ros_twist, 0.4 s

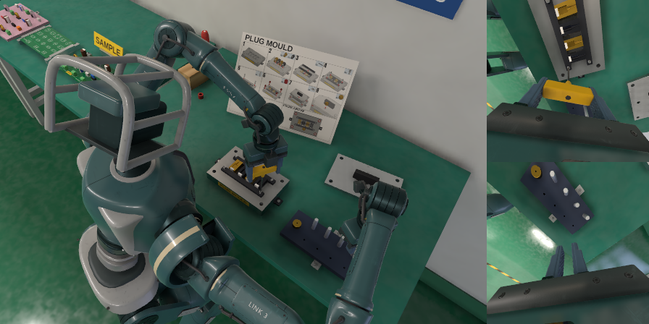R 381 -401 182, -1 0 -100, 97 -24 -1, 16. L 344 -88 153, -1 -5 -100, 97 -24 0, 75. Base. Camera -48 -517 944, 37 49 -79, 82 -57 2

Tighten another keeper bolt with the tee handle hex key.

right_twist: {linear: {x: 0.000, y: 0.000, z: 0.000}, angular: {x: 0.00, y: 0.00, z: 0.00}}
right_gripper: {position: 0.016}
left_twist: {linear: {x: -0.006, y: 0.002, z: 0.001}, angular: {x: -0.01, y: 0.00, z: -1.24}}
left_gripper: {position: 0.066}
cmd_vel: {linear: {x: 0.000, y: 0.000}, angular: {z: 0.000}}
